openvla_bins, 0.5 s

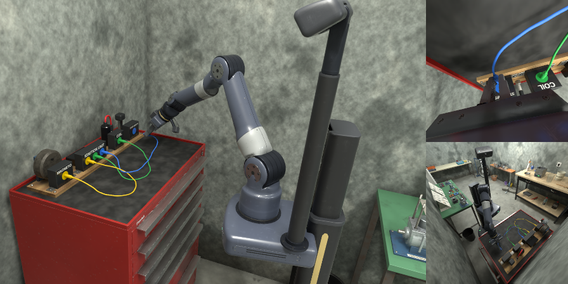R -294 -42 1613, -66 57 49, -34 36 -87, 11. Base. Camera 695, 8 -91 -41

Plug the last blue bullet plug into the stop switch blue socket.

108 121 138 128 128 128 0 128 128 128
